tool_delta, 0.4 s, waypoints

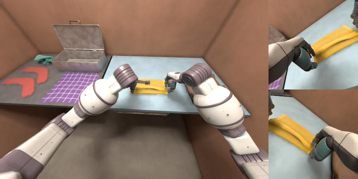R 242 470 430, 0 100 5, -4 -5 100, 31, tips 21 32 153, 30 83 154, 5 84 155. L -13 471 424, 0 100 5, -2 5 -100, 28, tips 21 -34 153, 30 -82 154, 6 -83 155. Base. Head 3 49. Camera 1406, 0 75 66, 100 0 0

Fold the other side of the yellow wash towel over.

R503519514504500504516t501492500i500509500m500509500 L500500500500500500501t500500500m500500500 B500500500
